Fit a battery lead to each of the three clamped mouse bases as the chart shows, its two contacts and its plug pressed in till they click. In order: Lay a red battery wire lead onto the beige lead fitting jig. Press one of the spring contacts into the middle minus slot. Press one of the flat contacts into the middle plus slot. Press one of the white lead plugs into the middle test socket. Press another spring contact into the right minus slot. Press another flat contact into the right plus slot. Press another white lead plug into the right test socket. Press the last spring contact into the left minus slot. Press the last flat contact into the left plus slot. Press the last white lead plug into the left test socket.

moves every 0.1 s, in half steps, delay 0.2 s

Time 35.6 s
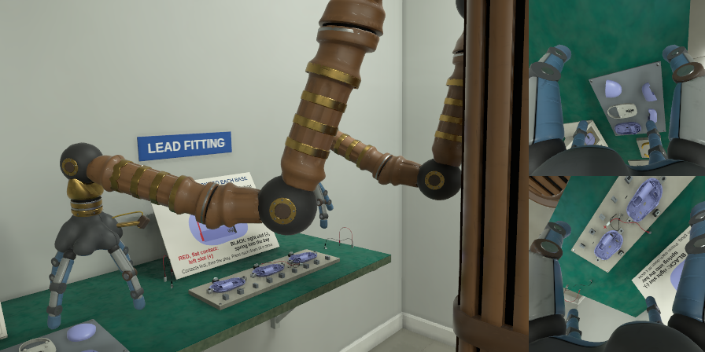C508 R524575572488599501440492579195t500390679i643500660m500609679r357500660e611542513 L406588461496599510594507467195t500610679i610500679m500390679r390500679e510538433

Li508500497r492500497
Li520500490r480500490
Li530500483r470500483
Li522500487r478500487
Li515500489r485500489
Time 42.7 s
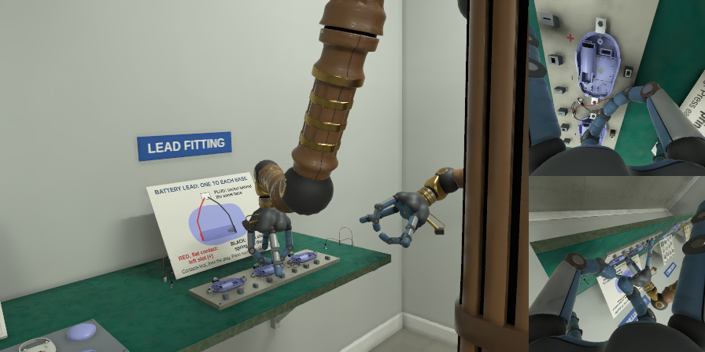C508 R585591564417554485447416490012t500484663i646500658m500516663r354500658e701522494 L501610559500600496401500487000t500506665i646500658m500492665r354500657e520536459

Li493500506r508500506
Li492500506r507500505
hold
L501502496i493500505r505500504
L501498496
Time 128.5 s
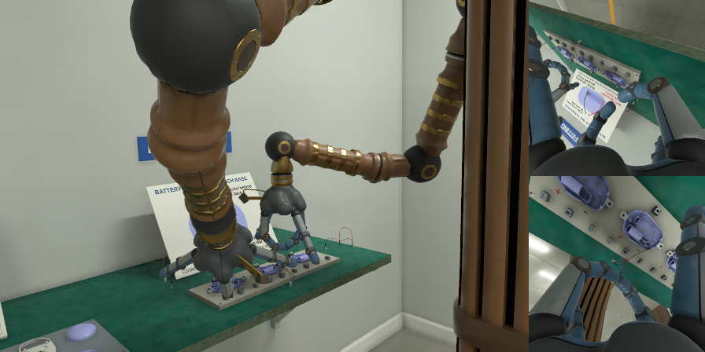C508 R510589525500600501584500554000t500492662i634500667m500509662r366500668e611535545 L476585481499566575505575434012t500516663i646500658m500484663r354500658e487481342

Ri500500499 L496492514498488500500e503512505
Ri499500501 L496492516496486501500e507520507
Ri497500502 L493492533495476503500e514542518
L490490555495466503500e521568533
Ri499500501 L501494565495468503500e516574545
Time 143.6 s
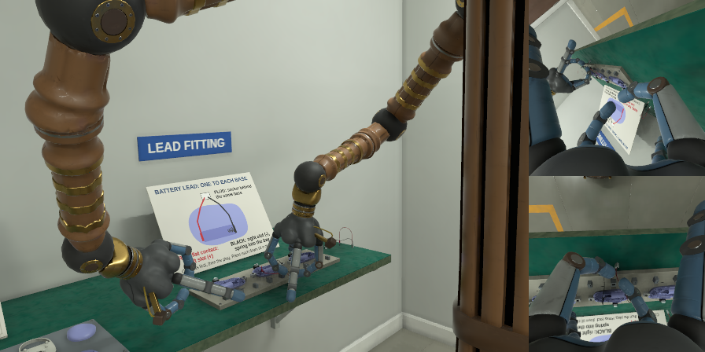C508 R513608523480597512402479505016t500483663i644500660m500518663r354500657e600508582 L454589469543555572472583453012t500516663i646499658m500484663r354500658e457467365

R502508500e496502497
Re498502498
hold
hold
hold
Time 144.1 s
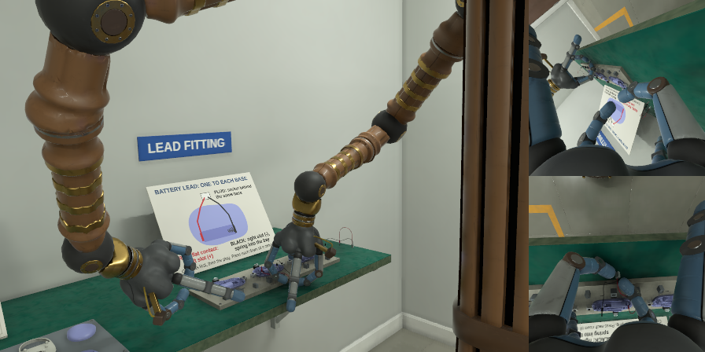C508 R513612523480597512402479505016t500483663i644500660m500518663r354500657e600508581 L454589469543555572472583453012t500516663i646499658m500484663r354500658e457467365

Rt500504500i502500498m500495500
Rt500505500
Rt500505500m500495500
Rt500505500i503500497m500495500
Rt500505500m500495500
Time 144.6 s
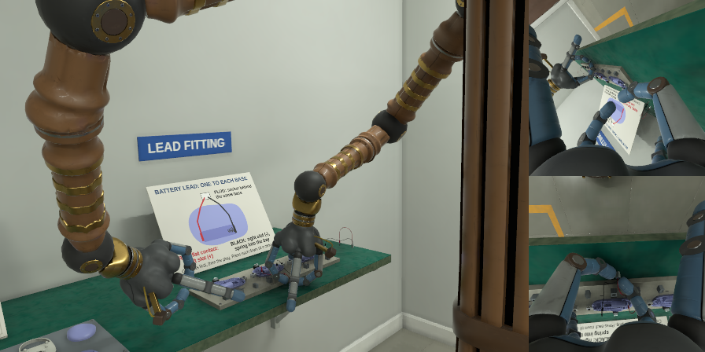C508 R513612523480597512402479505008t500486663i643500661m500514663r354500657e600508581 L454589469543555572472584453012t500516663i646499658m500484663r354500658e457467365

Rt500505500m500500499
Rt500502499i503500497m500497498r501500501
Rt500503497i500500499m500494496r505500505
Ri498500502r507500506
Rt500502498i498500502r508500506
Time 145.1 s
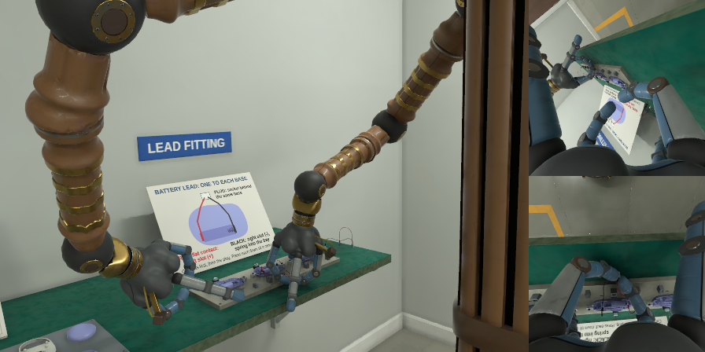C508 R513612523480597512402479505002t500491663i642500661m500513664r355500658e600508581 L454589469543555572472584453012t500516663i646499658m500484663r354500658e457467365

Ri499500501r506500505
Ri499500501r507500505
Rr508500505
R502498498r504500503
R502494498i499500501r506500504
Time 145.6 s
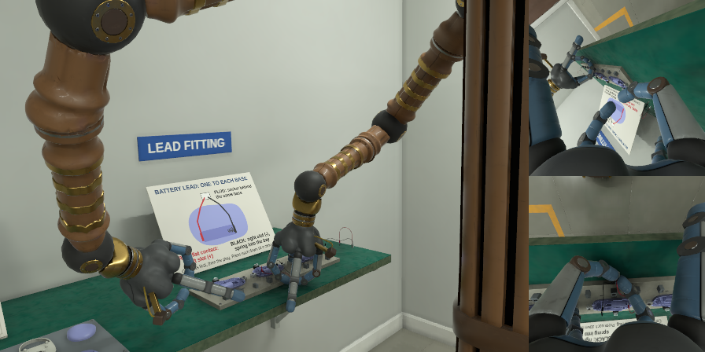C508 R513612523480597512402479505001t500490663i638500665m500511663r364500666e600508581 L454589469543555572472583453012t500516663i646499658m500484663r354500658e457467365

R502484500
R504466503
R502448502500494498500
R497434508503482496500
R490432515505468495500e463440535
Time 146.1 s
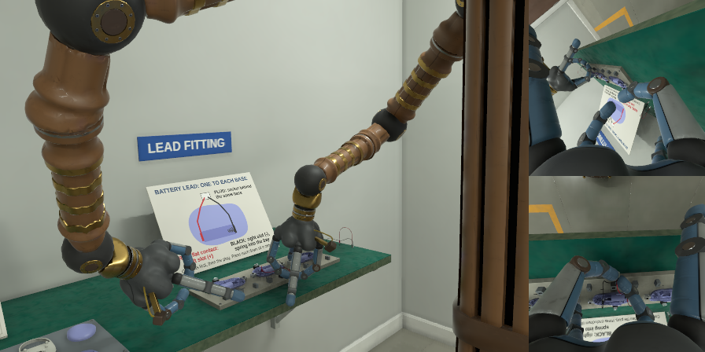C508 R513605523480597511402479503001t500490663i636500666m500511663r370500670e600506584 L454589469543555572472584453012t500516663i646499658m500484663r354500658e457467365

R485450522505452491500
R480466525508440489500
R477476531508434487500
R475480533508428487500e442416522
R473482534506422487500e441412516
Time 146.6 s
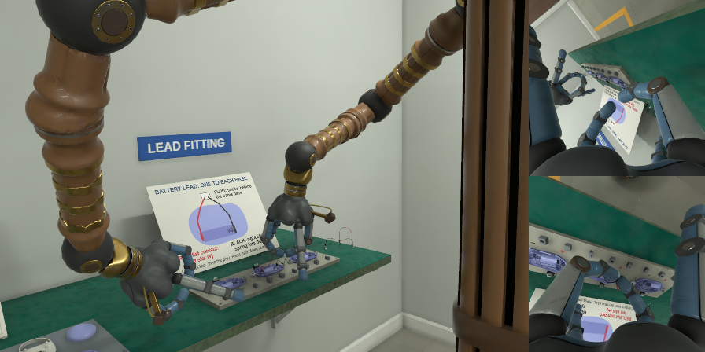C508 R509593529483598509411489456001t500490663i636500666m500511663r370500670e589487593 L454590469543555572472584453012t500516663i646499658m500484663r354500658e457467365

R472484536506418489500e446416510
R473488534505420491500
R475494535505422491500
R475500533503424490500
R477506531501428492500e456452485
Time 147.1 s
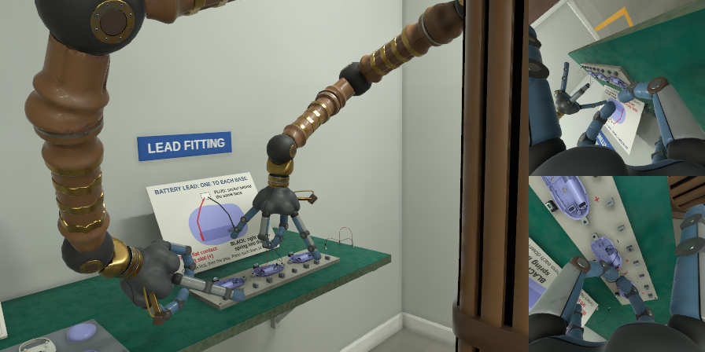C508 R500590538489599504466500406001t500490663i636500666m500511663r370500670e575466595 L454589469543555572472583453012t500516663i646499658m500484663r354500658e457467365

R478508529501430494500e456456481
R478510529503430494500
R478516527501432494500
R478524527499434496500
R480540527498436498500e481524477
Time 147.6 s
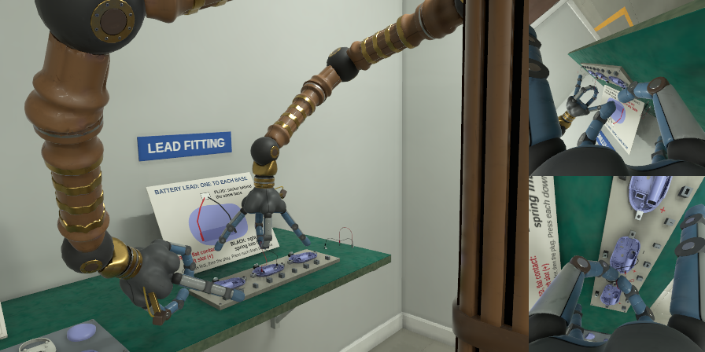C508 R493593546495600500533502406001t500490663i636500666m500511663r370500670e566458591 L454590469543555572472584453012t500516663i646499658m500484663r354500658e457466365

R484548524500444498500e482536473
R492540513500468498500e495542479
R500524502e504536488
R504510499502500502500
hold
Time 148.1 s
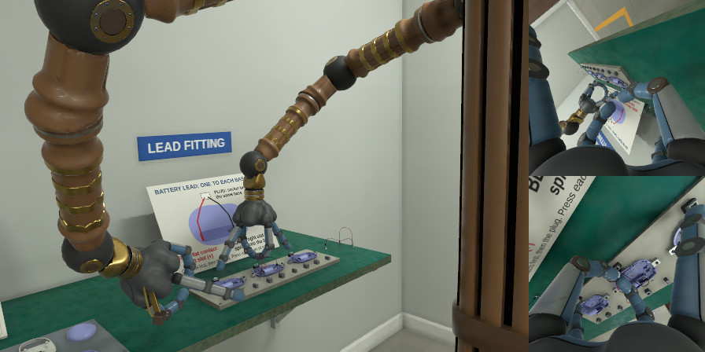C508 R489604551498600497567499426001t500490663i636500666m500511663r370500670e564466587 L454589469543555572472583453012t500516663i646499658m500484663r354500658e457466365

hold
hold
R502502500500502500500
R500504498500506500500
R500504498500506500500
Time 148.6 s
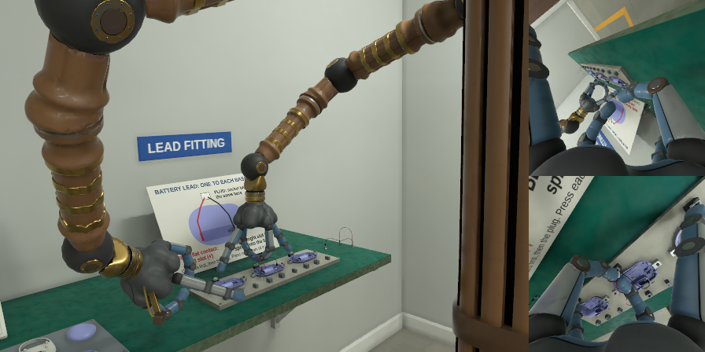C508 R489604551498600498567500425001t500490663i636500666m500511663r370500670e564467587 L454589469543555572472583453012t500516663i646499658m500484663r354500658e457467365

R500504498502506500500
hold
R502500500500500500500
hold
hold
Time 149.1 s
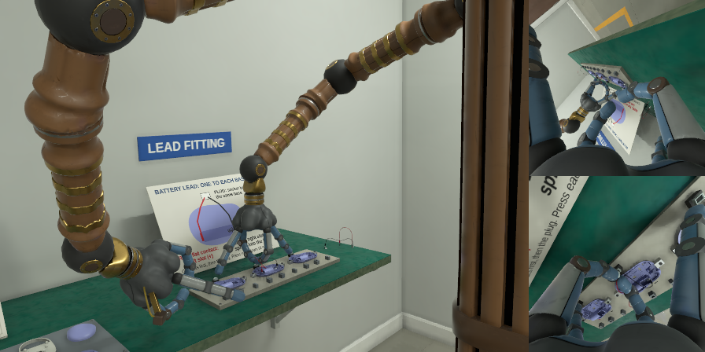C508 R489606550498600499564500423001t500490663i636500666m500511663r370500670e564468586 L454589469543555572472584453012t500516663i646499658m500484663r354500658e457466365

hold
hold
R502496498
hold
hold
R504498501
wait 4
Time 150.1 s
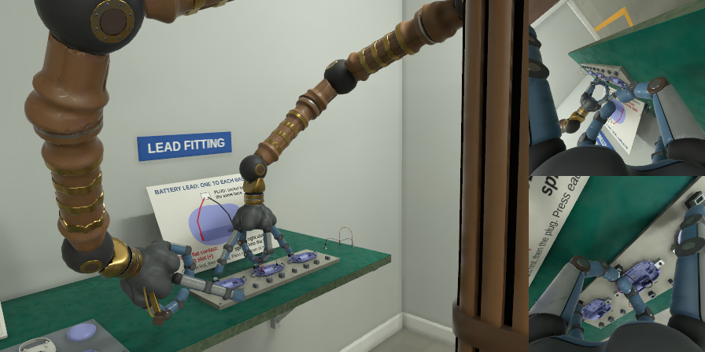C508 R489605551498600498564500423001t500490663i636500666m500511663r370500670e564468586 L454589469543555572472584453012t500516663i646499658m500484663r354500658e457467365

hold
R504498499500502502500
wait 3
R502500500
R502502500
R502504498
hold
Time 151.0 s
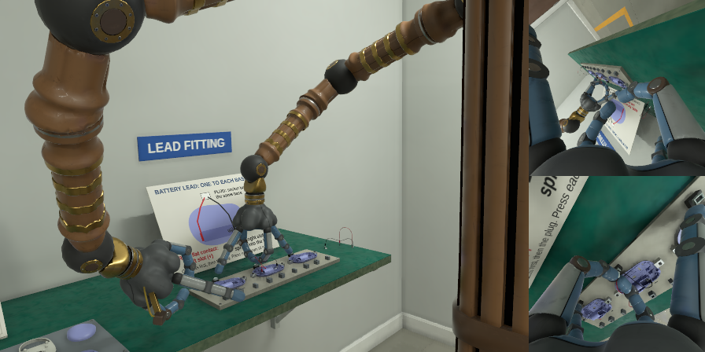C508 R489606551497600498563500422001t500490663i636500666m500511663r370500670e564468586 L454589469543555572472583453012t500516663i646499658m500484663r354500658e457467365

R504500501
hold
R504500501
hold
hold
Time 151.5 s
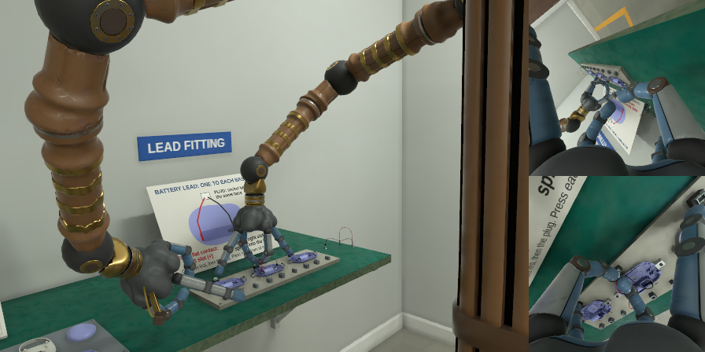C508 R489606550497600498563500422001t500490663i636500666m500511663r370500670e564469586 L454589469543555572472583453012t500516663i646499658m500484663r354500658e457467365

hold
R504500501
R504502503
R504504503
R502506500
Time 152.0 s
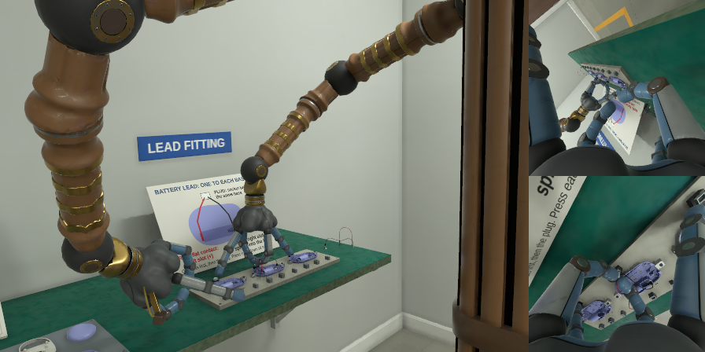C508 R489607551497600498563501422001t500490663i636500666m500511663r370500670e564469586 L454589469543555572472584453012t500516663i646499658m500484663r354500658e457467365

R502506498
R504506499
R504506499
hold
hold
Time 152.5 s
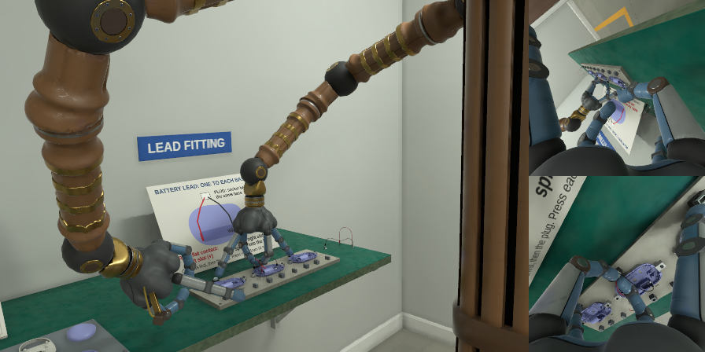C508 R489607551498600499563501422000t500490663i637500666m500510663r370500670e564470585 L454589469543555572472584453012t500516663i646499658m500484663r354500658e457467365

R504508499
hold
R504510499
hold
R504510499
hold
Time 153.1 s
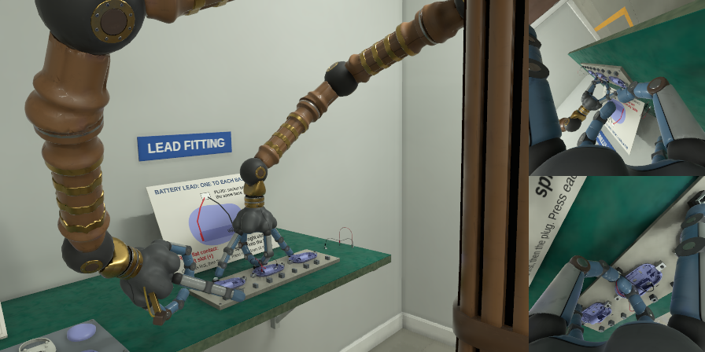C508 R489608551498600499563501422000t500490662i637500665m500510662r370500670e564470585 L454589469543555572472584453012t500516663i646499658m500484663r354500658e457467365

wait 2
R506508501
R508508501
R510508501
hold
R508510501
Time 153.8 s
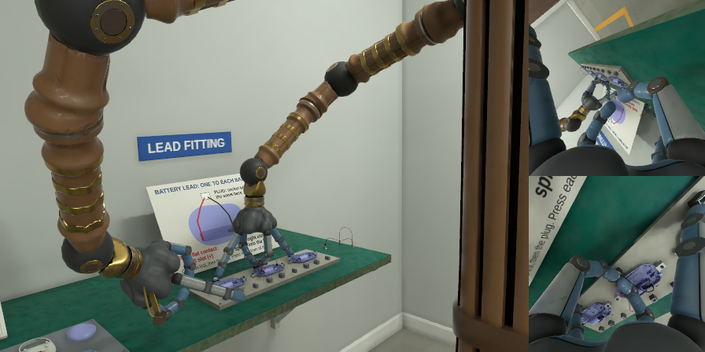C508 R489608551498600499563501422000t500490662i637500665m500510662r370500670e564470585 L454590469543555572472584453012t500516663i646499658m500484663r354500658e457467365

hold
hold
R508508501t500501500i498500501m500497499r499500499
R508506501t500498500i503500497m500501500r493500495
R508502501t500494501i504500496m501505501r486500490
